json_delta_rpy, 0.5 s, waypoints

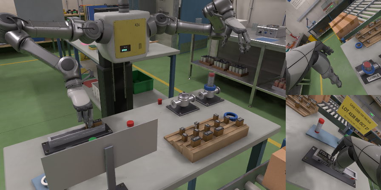R 514 -447 62, 0 1 -100, 100 -7 0, 12, tips 15 31 134, 17 71 135, 7 47 72, -11 44 66. L 598 310 273, 0 0 -100, -100 0 0, 104, tips 9 10 133, 25 -112 135, 7 -113 135, -11 -113 131. Base. Camera 1262 -680 548, -75 50 -44, 56 83 -1

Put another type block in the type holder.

{"right": {"position": {"x": 25.0, "y": 44.2, "z": 53.4}, "rotation": {"roll": 0.0, "pitch": 0.0, "yaw": 13.2}, "grip": 0.12, "thumb": {"thumb_x": 0.4, "thumb_y": -0.3, "thumb_z": 0.1}, "index": {"index_x": -1.0, "index_y": 0.1, "index_z": 0.0}, "middle": {"middle_x": 0.1, "middle_y": -0.2, "middle_z": 5.9}, "ring": {"ring_x": 0.0, "ring_y": -0.5, "ring_z": 4.9}}, "left": {"position": {"x": -0.3, "y": 0.5, "z": 0.1}, "rotation": {"roll": -0.1, "pitch": 0.0, "yaw": 0.0}}, "base": {"forward": 0.0, "left": 0.1, "turn_left": 0.0}}
